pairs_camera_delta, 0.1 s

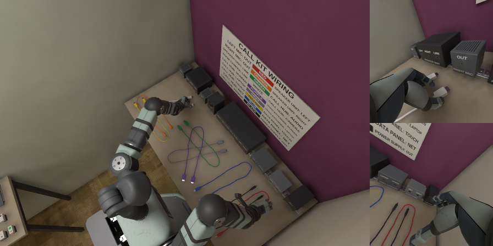R 335 374 1124, 4 22 98, 97 -24 1, 81, tips 13 -10 103, 18 89 104, 3 90 105, -11 90 102. L 30 -123 1587, 57 25 79, 18 89 -42, 18, tips 13 -18 105, 13 -61 106, 5 -36 63, -9 -34 55. Base. Camera 1411, -9 -42 -91

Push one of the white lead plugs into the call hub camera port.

R: position x=+0 y=+0 z=+0 rotation rx=+0.0 ry=-0.1 rz=+0.0 thumb thumb_x=+0 thumb_y=+0 thumb_z=+0 | L: position x=+0 y=+1 z=+2 grip=+1 thumb thumb_x=+0 thumb_y=+1 thumb_z=+0 index index_x=+0 index_y=+0 index_z=+0 middle middle_x=+0 middle_y=+0 middle_z=+0 ring ring_x=+1 ring_y=+0 ring_z=+0 | base forward=+0 left=+0 turn_left=+0.0
